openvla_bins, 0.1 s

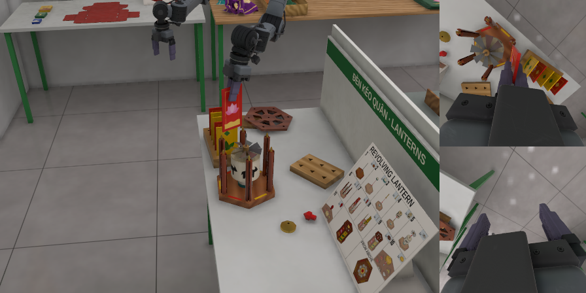R -258 -428 2195, 2 84 54, -78 -33 54, 94. L 39 -172 1631, -20 90 40, -55 -44 71, 7. Base. Camera 1080, -2 -84 -54

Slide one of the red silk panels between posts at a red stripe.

128 128 128 128 128 128 255 129 130 129 128 128 128 13 128 128 128
